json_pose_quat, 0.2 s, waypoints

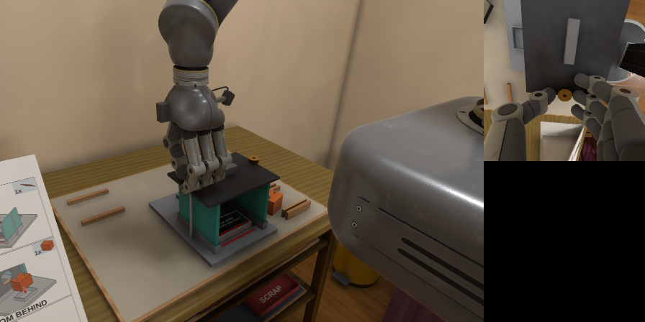R 516 79 180, 0 0 -100, -99 -11 0, 29, tips 0 -27 176, 30 25 178, 0 25 178, -30 24 178. Base. Camera 19 363 504, 69 -57 -45, -61 -79 7
{"arm": {"position": [0.516, 0.079, 0.180], "rotation": [0.000, -0.746, 0.665, 0.003], "gripper": 0.029, "thumb": [0.000, -0.027, 0.176], "index": [0.030, 0.025, 0.178], "middle": [0.000, 0.025, 0.178], "ring": [-0.030, 0.024, 0.178]}, "base": [0.000, 0.000, 0.000]}

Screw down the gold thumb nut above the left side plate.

{"arm": {"position": [0.516, 0.078, 0.180], "gripper": 0.023, "thumb": [0.000, -0.023, 0.176], "index": [0.030, 0.022, 0.178], "middle": [0.000, 0.021, 0.178], "ring": [-0.030, 0.021, 0.178]}}
